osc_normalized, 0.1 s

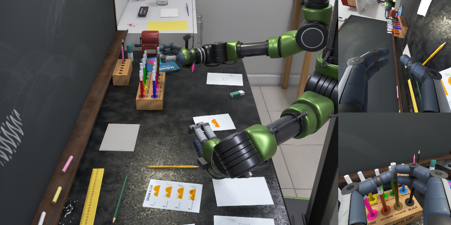R 569 -266 159, 99 -17 2, -17 -99 0, 3, tips 0 -10 129, 12 10 130, -12 10 130. L 377 262 159, 46 -87 -15, -13 10 -99, 22, tips 0 20 146, 12 -19 147, -12 -18 146. Base. Camera 326 1044 734, 13 -83 -54, -99 -14 -2

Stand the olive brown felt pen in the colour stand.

[-0.025, 0.002, -0.004, -0.008, -0.046, 0.001, 1.00, 0.000, 0.000, 0.000, 0.000, 0.000, 0.000, 0.000, 0.000, 0.000, 0.000, 0.000, 0.000, 0.000, 0.000, 0.000, 0.66, 0.000, 0.000, 0.000, 0.000, 0.000, 0.000, 0.000, 0.000, 0.000, 0.000, 0.000, 0.000]
